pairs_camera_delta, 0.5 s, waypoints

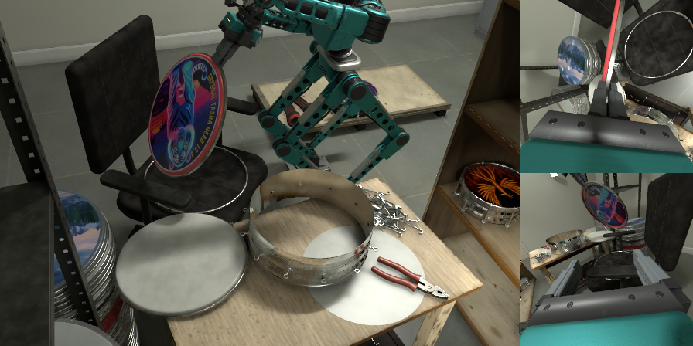R -69 -499 1855, -26 68 -68, -97 -20 16, 94. L -110 -305 1331, -60 70 39, 69 20 70, 8. Camera 1628, 3 -75 -66

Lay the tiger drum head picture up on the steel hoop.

R: position x=+0 y=+0 z=+0 | L: position x=-13 y=-20 z=+109 rotation rx=-3.1 ry=+7.4 rz=+11.0 grip=-8
